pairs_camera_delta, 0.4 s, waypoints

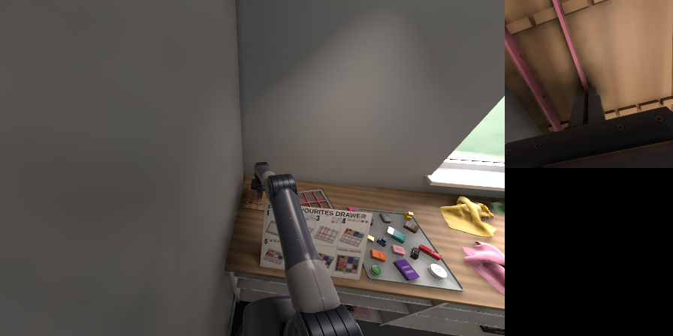R 48 174 1040, -1 77 64, 98 12 -13, 3. Base. Camera 825, 0 -77 -64

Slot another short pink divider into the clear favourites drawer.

position x=+6 y=-40 z=-35 rotation rx=+0.1 ry=+2.7 rz=+2.2 grip=-3 | base forward=+0 left=+0 turn_left=+0.0
